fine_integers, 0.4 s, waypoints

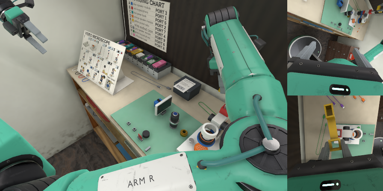R 620 -491 306, -4 -36 -93, -99 12 0, 32. L 405 145 406, 13 -64 -76, -17 -77 62, 110. Camera 132 -470 651, 62 40 -68, 52 -85 -3
62040,-49095,30552,18824,-21264,3582,3204,40458,14540,40625,24370,-1563,2360,11000

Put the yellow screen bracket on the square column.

60634,-52320,29075,16346,-22510,3770,2209,40495,14469,40627,24372,-1557,2360,11000
